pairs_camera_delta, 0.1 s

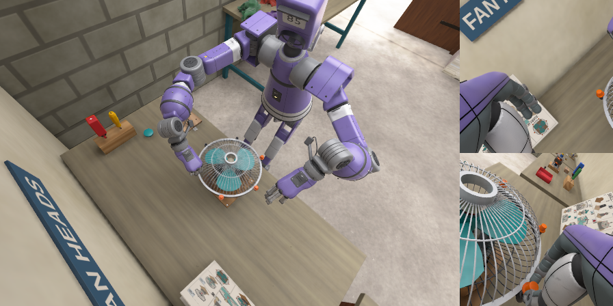R -143 71 908, -6 50 86, 65 67 -35, 2, tips 16 34 124, 16 58 125, 7 45 63, -11 43 55. L 162 136 726, -17 54 82, 84 -36 41, 64, tips 15 -7 124, 24 -86 125, 7 -87 125, -10 -40 66. Base. Camera 1040, 8 -50 -86

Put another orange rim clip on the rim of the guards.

R: position x=-1 y=+4 z=+6 rotation rx=-0.5 ry=+0.3 rz=-0.2 grip=-2 thumb thumb_x=+1 thumb_y=+8 thumb_z=-3 index index_x=+1 index_y=-8 index_z=-2 middle middle_x=+0 middle_y=+0 middle_z=+0 ring ring_x=+0 ring_y=+0 ring_z=+0 | L: position x=+0 y=+0 z=+0 grip=+1 thumb thumb_x=+0 thumb_y=+0 thumb_z=+0 index index_x=+0 index_y=+0 index_z=+0 middle middle_x=+0 middle_y=+0 middle_z=+0 ring ring_x=+0 ring_y=+0 ring_z=+0
